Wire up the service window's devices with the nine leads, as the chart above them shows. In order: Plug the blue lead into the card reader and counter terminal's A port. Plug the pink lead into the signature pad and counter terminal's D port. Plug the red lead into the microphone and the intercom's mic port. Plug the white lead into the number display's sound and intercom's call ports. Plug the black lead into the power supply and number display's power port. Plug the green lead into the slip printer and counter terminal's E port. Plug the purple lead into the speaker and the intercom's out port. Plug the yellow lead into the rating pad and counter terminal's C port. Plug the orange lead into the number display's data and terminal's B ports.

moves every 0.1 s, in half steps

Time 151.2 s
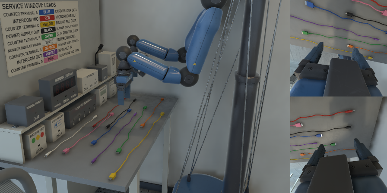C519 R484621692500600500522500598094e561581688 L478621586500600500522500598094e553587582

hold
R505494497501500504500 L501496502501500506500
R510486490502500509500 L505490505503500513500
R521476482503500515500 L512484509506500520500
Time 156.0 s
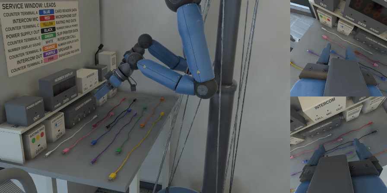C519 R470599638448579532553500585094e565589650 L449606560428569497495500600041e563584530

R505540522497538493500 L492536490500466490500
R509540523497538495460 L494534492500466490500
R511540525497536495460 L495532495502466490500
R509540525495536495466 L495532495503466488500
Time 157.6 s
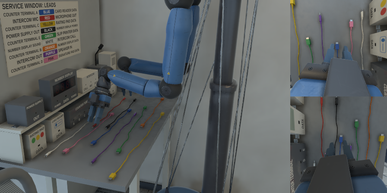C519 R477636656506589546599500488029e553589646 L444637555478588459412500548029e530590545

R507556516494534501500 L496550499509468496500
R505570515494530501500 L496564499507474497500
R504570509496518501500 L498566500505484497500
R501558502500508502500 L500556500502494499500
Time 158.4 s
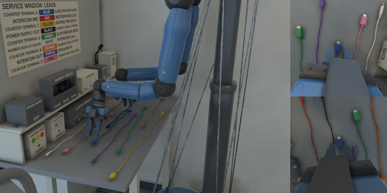C519 R479653659513590541595500469029e549589646 L443653555487591460405500532029e523589547

hold
hold
R500516500500502500500 L500516500
R502532500500504500500 L500532498
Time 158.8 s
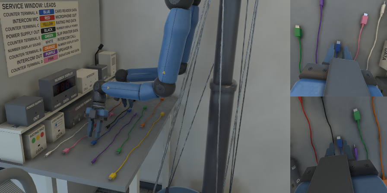C519 R479655659514590541595500468029e549589646 L443656555487591460405501532029e523589547

R502534500 L500534500500502500500
R500530500 L500530500
R500524500 L500524500
R500516500 L500516500
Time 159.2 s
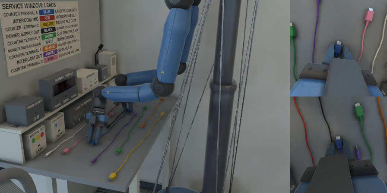C519 R478661659514590541594500467028e547589646 L443662555487591460406501533028e522589548

R502508500
R502508500498500500472 L502506500500500500472
R500508500499500498500
hold
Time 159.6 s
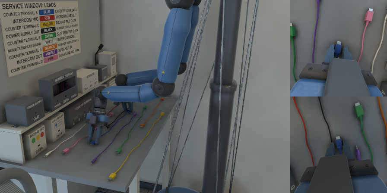C519 R478661659514590541594501467027e547589646 L443662555486591460406500533023e522589548

hold
hold
R500504502
R500498502 L500500500
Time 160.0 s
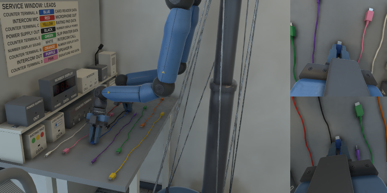C519 R479662659514590540594500467017e547589645 L443662555486591460406500533017e522589548

R500488502 L500490500
R500472502 L500476500
R502460500 L500462498
R502466499 L502464499
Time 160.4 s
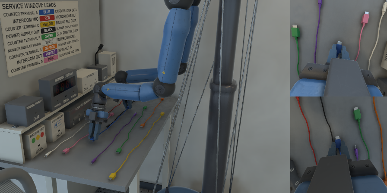C519 R479655659514590540595500467017e548589646 L443656555486591460406500533017e523589547

R500482500
R500496500 L500496500
hold
hold
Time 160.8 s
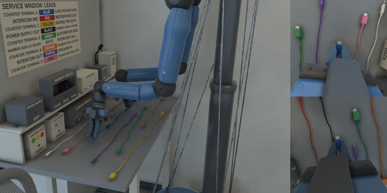C519 R479654659514590540595500467017e549589646 L443655555487591460406500533017e524589547

hold
hold
R500498500
L500498500
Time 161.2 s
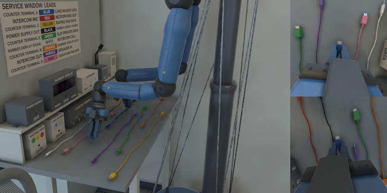C519 R479654659514590540595500467017e549589646 L443655555486591460406500533017e524589547

R500498500e502514500 Le502514500
R500498500e504526501 Le502526499
Re504532501 Le502532499
Re502534500 Le502534499
